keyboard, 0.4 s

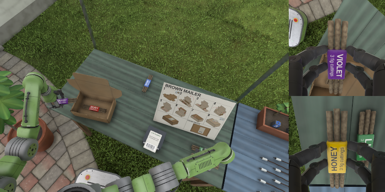R 384 1022 135, 0 100 0, 37 0 93, 31, tips 18 -23 146, 18 24 146, -18 24 146, -18 -24 146. L -487 913 455, 2 99 10, -12 -10 99, 31, tips 18 24 146, 18 -24 146, -18 -24 146, -18 24 146. Base. Camera 1079, 3 88 48, 100 -3 0

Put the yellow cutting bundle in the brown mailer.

R> a54 r42 w35 q21 x15 L> x15
